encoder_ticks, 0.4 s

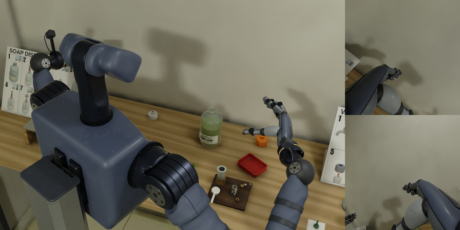R joints 2 45 14 120 118 -47 15, 452 -214 1347, 2 98 -18, 91 5 40, 96, tips 15 -12 123, 21 106 124, 4 106 125, -13 107 122, -28 104 102. L joints 4 19 60 133 67 -86 65, 411 429 1320, 72 -67 -18, -66 -74 12, 96, tips 15 12 123, 21 -106 124, 4 -106 125, -13 -107 122, -28 -104 102. Torso joints 896. Base. Camera -467 -715 2201, 57 52 -64, 67 -75 -1
2075,2563,2210,3412,3386,1516,2220,96,15,-12,123,21,106,124,4,106,125,-13,107,122,-28,104,102,2092,2266,2733,3557,2811,1070,2789,96,15,12,123,21,-106,124,4,-106,125,-13,-107,122,-28,-104,102,896,0,0,2048

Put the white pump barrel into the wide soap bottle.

2066,2564,2220,3421,3388,1516,2222,96,15,-12,123,21,106,124,4,106,125,-13,107,122,-28,104,102,2090,2266,2742,3562,2819,1066,2790,96,15,12,123,21,-106,124,4,-106,125,-13,-107,122,-28,-104,102,896,77,0,2047
